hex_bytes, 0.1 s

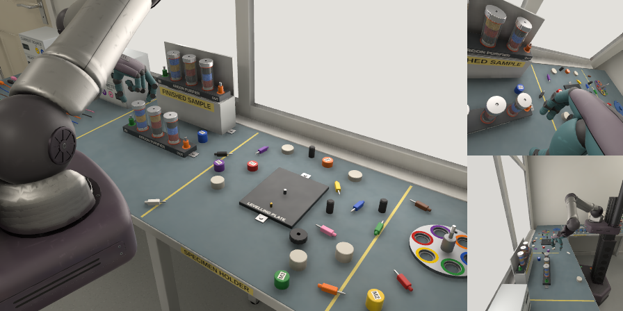R -280 472 1025, 0 100 0, 99 0 11, 52, tips 14 13 124, 24 80 126, 7 80 125, -10 40 66, -22 39 60. Base. Camera 665, -2 55 84, 100 4 0

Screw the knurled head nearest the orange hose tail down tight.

7FD7F88128008017F6768800800800800800800800800800800800800800800800800800800
